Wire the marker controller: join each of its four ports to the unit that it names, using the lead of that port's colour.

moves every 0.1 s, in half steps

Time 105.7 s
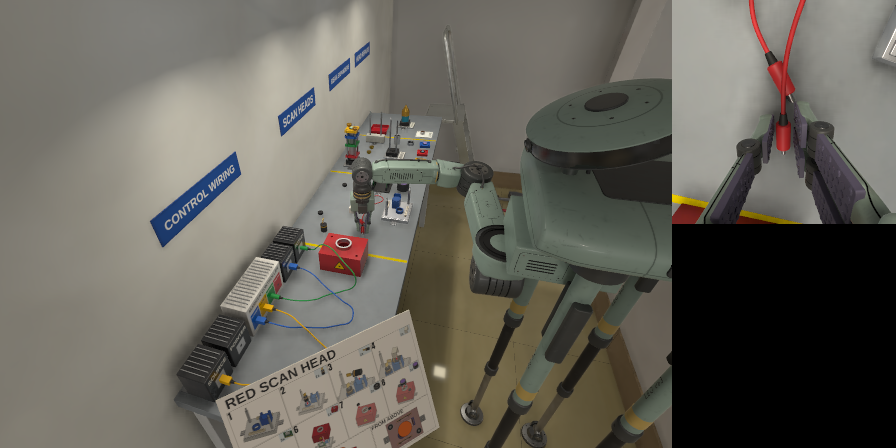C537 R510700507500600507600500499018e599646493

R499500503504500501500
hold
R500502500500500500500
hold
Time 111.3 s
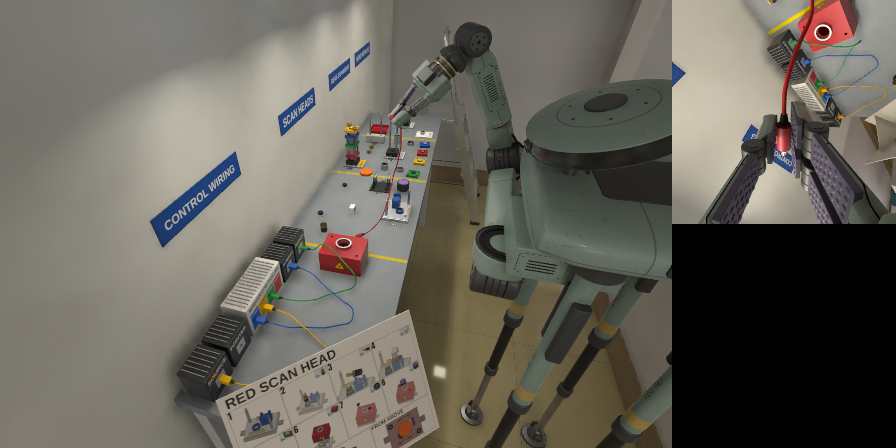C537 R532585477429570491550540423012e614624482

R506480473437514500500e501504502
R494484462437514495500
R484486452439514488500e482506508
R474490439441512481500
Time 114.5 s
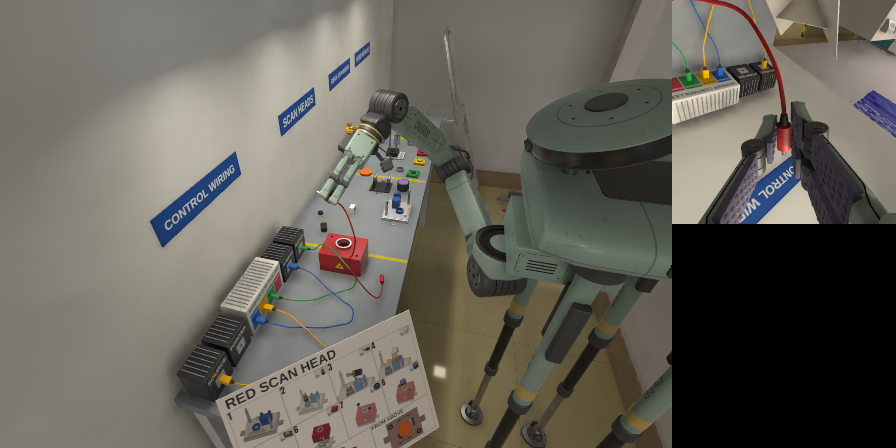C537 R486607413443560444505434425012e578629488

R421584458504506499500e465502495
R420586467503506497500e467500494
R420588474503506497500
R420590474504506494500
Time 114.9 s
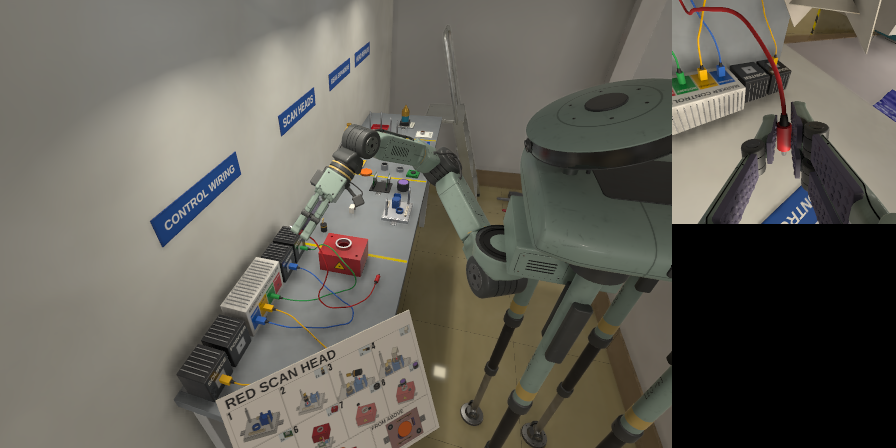C537 R471623407442562447501436424012e569630487

R423592471508506491500e445492480
R431592464511506488500e434490473
R438592457513506483500e415502467
R444594451518506477500e402506457
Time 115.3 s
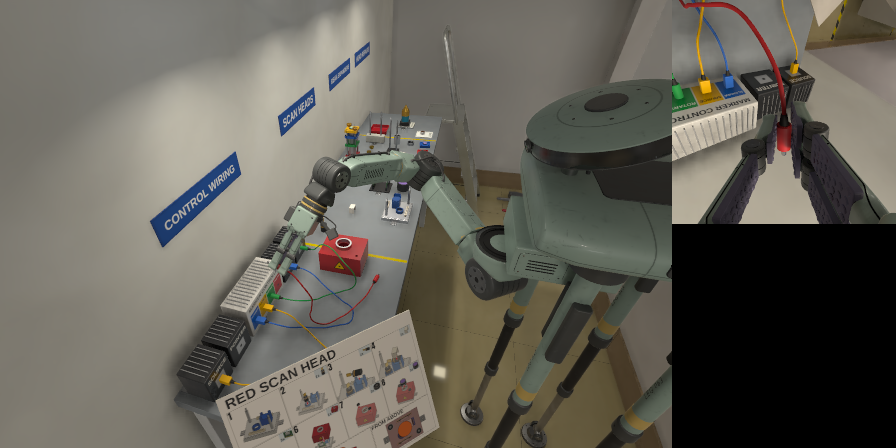C537 R456643399447571453493441419012e554630482

R449598447520504472500e396508446
R457598445524504471500e400500434
R460600444527504468500e392510420
R464602447532504469500e397510410
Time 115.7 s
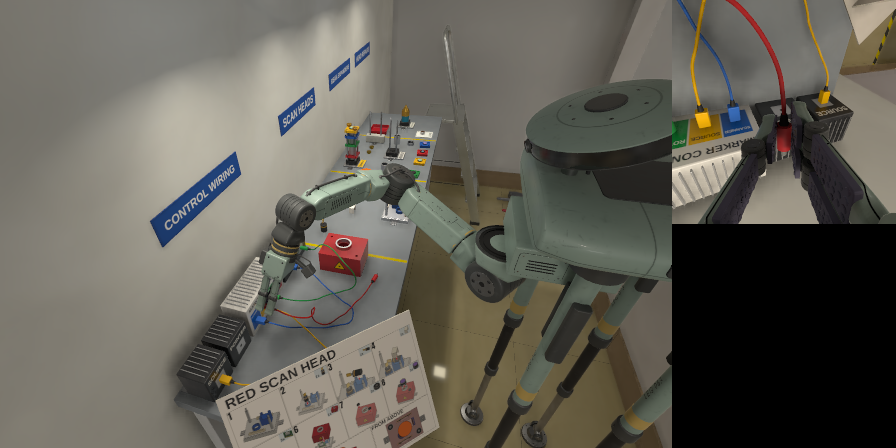C537 R445667386466589471478462410012e532632468

R469602449534504468500
R474600454536504469500
R479590461537504473500
R484568471529502480500
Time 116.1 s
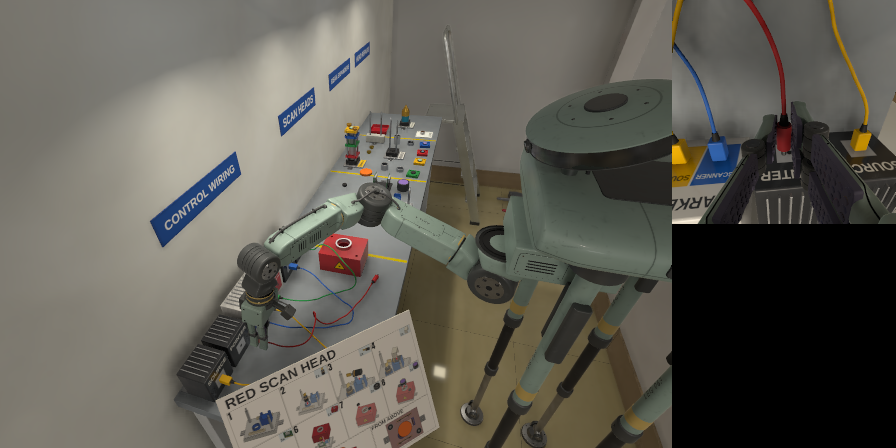C537 R440687377487599496470492405012e513634446

R489548480520500485500e465508432
R495524491510500492500
R499506498504500499500
hold
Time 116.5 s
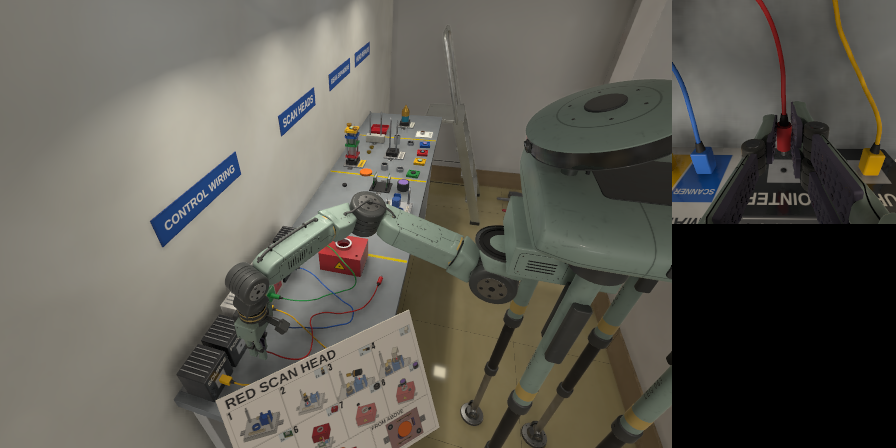C537 R439692375492600503470500405012e508635436

R500498500
R497500499
R487504504
R473508509
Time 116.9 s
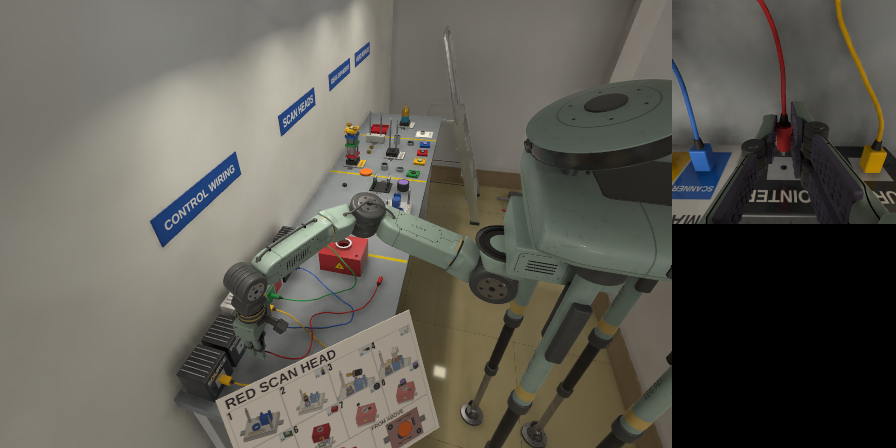C537 R437692376492600503470500405012e508635436

R471506509
R477502507
R485498505
R487500504
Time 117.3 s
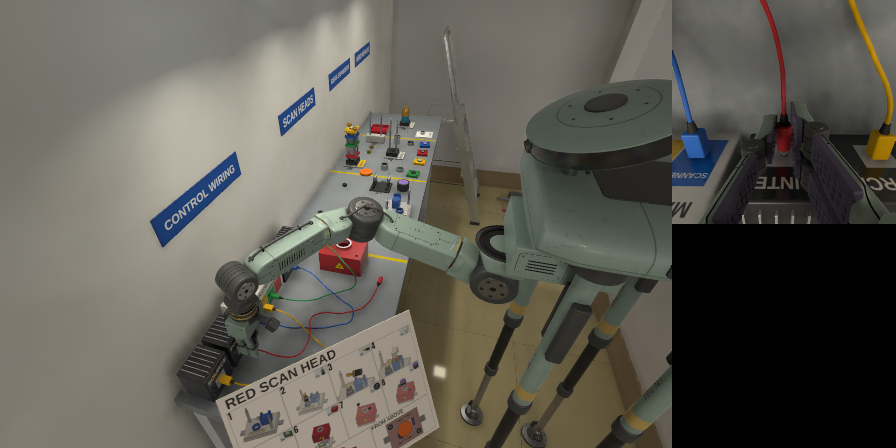C537 R433693377492600503470500405012e507637434

R485500505501500502500
R479502507501500504500
R473502509
R471502509500500506500
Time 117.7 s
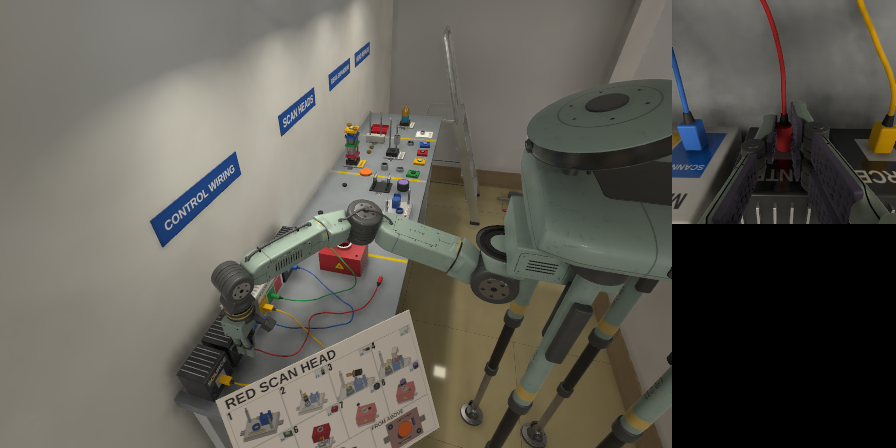C537 R431693378492600503471501404012e506638432

hold
hold
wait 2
R489500506499500504500
R499500503500500500500e503492503
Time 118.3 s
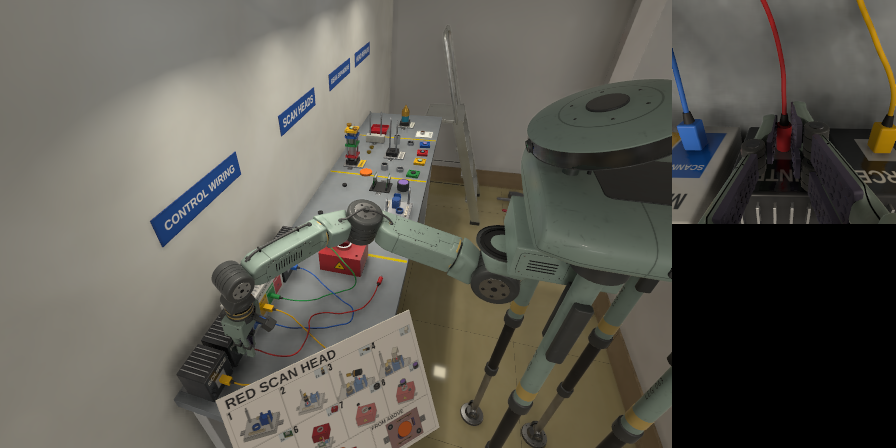C537 R431693378492600503471500404012e506639432

R503498501
R500500500500502500500
hold
R501500502
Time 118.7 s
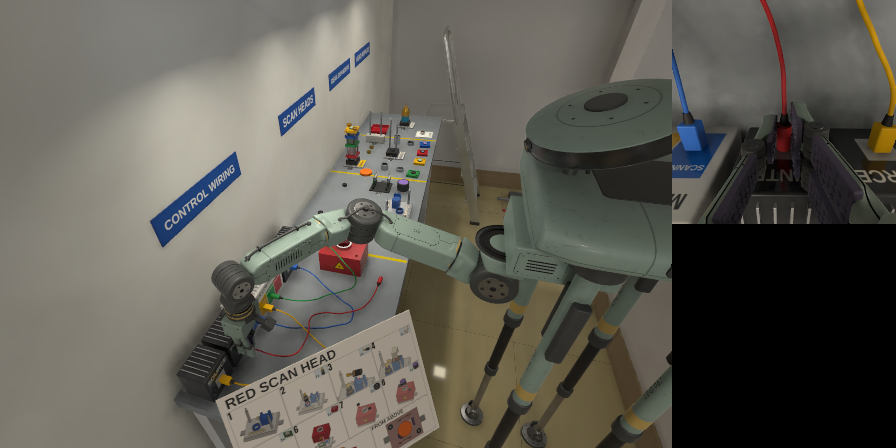C537 R431693378492600503470500404012e506638432

R501500502500500500512
hold
hold
hold
